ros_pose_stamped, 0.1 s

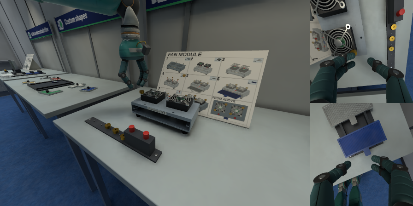R 367 -337 194, 25 -9 -96, -36 -93 -1, 47, tips 0 -33 145, 12 31 146, -12 31 146. L 483 322 148, 5 1 -100, -97 24 -4, 28, tips 0 23 145, 12 -22 146, -12 -22 147. Base. Head 32 25. Camera 186 49 249, 77 48 -42, 53 -85 0
right_pose: {position: {x: 0.3672, y: -0.3373, z: 0.1937}, orientation: {x: 0.974, y: -0.183, z: 0.131, w: 0.019}}
right_gripper: {position: 0.0474}
right_thumb: {thumb_x: 0.0000, thumb_y: -0.0331, thumb_z: 0.1451}
right_index: {index_x: 0.0115, index_y: 0.0315, index_z: 0.1464}
right_middle: {middle_x: -0.0115, middle_y: 0.0313, middle_z: 0.1464}
left_pose: {position: {x: 0.4834, y: 0.3224, z: 0.1482}, orientation: {x: -0.616, y: 0.787, z: -0.010, w: 0.021}}
left_gripper: {position: 0.0280}
left_thumb: {thumb_x: 0.0000, thumb_y: 0.0229, thumb_z: 0.1454}
left_index: {index_x: 0.0115, index_y: -0.0221, index_z: 0.1465}
left_middle: {middle_x: -0.0115, middle_y: -0.0222, middle_z: 0.1466}
base: {forward: 0.0000, left: 0.0000, turn_left: 0.000}
head: {pan: 0.555, tilt: 0.436}

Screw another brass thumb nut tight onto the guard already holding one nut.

right_pose: {position: {x: 0.3672, y: -0.3372, z: 0.1937}, orientation: {x: 0.974, y: -0.183, z: 0.131, w: 0.019}}
right_gripper: {position: 0.0480}
right_thumb: {thumb_x: 0.0000, thumb_y: -0.0334, thumb_z: 0.1452}
right_index: {index_x: 0.0115, index_y: 0.0318, index_z: 0.1465}
right_middle: {middle_x: -0.0115, middle_y: 0.0317, middle_z: 0.1464}
left_pose: {position: {x: 0.4611, y: 0.3271, z: 0.1445}, orientation: {x: -0.756, y: 0.654, z: -0.025, w: 0.033}}
left_gripper: {position: 0.0281}
left_thumb: {thumb_x: 0.0000, thumb_y: 0.0233, thumb_z: 0.1454}
left_index: {index_x: 0.0115, index_y: -0.0220, index_z: 0.1465}
left_middle: {middle_x: -0.0115, middle_y: -0.0223, middle_z: 0.1466}
base: {forward: 0.0000, left: 0.0001, turn_left: 0.000}
head: {pan: 0.554, tilt: 0.436}
